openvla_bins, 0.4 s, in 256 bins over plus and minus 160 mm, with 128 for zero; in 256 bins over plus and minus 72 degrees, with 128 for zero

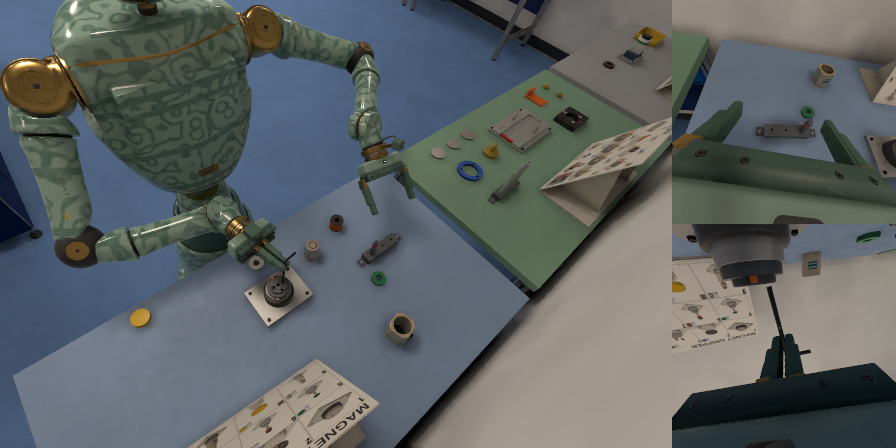R -124 93 793, 78 56 -28, 60 -54 59, 5. L 150 -57 905, 36 93 10, -86 37 -36, 110. Base. Camera 855, 10 -56 -82

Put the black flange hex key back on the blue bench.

80 151 91 139 102 145 0 128 128 128 128 128 128 254 128 128 128
